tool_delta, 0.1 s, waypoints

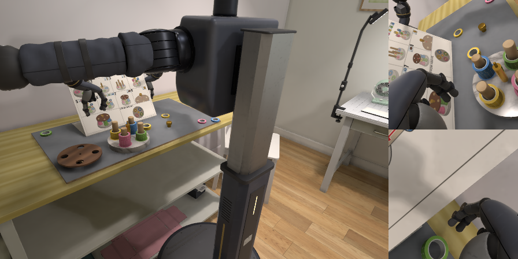R -268 480 1375, 0 100 0, -90 0 43, 59, tips 15 10 125, 24 84 125, 6 84 125, -10 41 66, -22 39 59. L -384 382 894, 0 100 0, -47 0 -88, 58, tips 15 -10 124, 24 -84 125, 7 -84 125, -10 -40 66, -21 -39 59. Base. Camera 550, 2 45 89, 100 -4 0

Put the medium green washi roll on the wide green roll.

R500500507499500500501t500500500i500500500m500500500r500500500l500500500 L475504506500500495501t500500500i500500500m500500500r500500500l500500500 B500500500
